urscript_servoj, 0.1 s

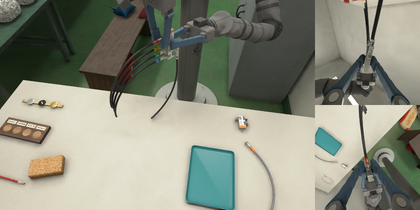R joints 98 9 -72 47 143 -143 -44, 653 -84 334, -6 4 -100, -64 -77 1, 21. L joints 34 21 -46 111 4 -26 40, 623 -58 306, 74 -65 17, 64 76 11, 16. Camera 1228 13 753, -61 -13 -78, -16 99 -4
servoj([1.7091, 0.1515, -1.2565, 0.8285, 2.4951, -2.4971, -0.7593]) # right
rq_move(212) # right
servoj([0.5892, 0.3635, -0.7959, 1.9388, 0.0698, -0.4530, 0.7000]) # left
rq_move(221) # left

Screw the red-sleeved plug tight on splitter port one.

servoj([1.7099, 0.1518, -1.2569, 0.8294, 2.4961, -2.4974, -0.7585]) # right
servoj([0.4301, 0.1573, -0.6161, 1.9799, 0.2990, -0.5693, 1.0267]) # left
rq_move(255) # left
